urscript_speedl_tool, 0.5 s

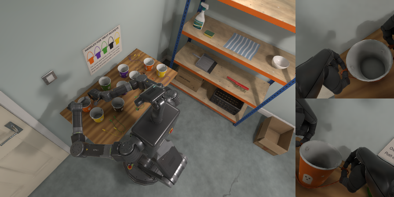R -408 1270 760, -41 91 8, -73 -38 57, 0, tips 18 36 107, 19 54 108, 6 45 63, -10 43 56, -22 42 51. L -497 1269 645, 5 100 6, 80 0 -60, 0, tips 18 -36 106, 19 -54 108, 6 -45 63, -10 -43 56, -22 -42 51. Base. Camera 2143, 6 85 52, 100 -7 0

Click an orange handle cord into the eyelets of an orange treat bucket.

speedl(in_tool([0.010, 0.000, 0.003, 0.00, 0.00, 0.00]), a=5) # right
rq_move(255) # right
set_thumb([0.000, 0.000, 0.000]) # right
set_index([0.000, 0.000, 0.000]) # right
set_middle([0.000, 0.000, 0.000]) # right
set_ring([0.000, 0.000, 0.000]) # right
set_little([0.000, 0.000, 0.000]) # right
speedl(in_tool([0.001, 0.000, 0.000, 0.00, 0.00, 0.00]), a=5) # left
rq_move(255) # left
set_thumb([0.000, 0.000, 0.000]) # left
set_index([0.000, 0.000, 0.000]) # left
set_middle([0.000, 0.000, 0.000]) # left
set_ring([0.000, 0.000, 0.000]) # left
set_little([0.000, 0.000, 0.000]) # left
set_base([0.000, 0.000, 0.000])
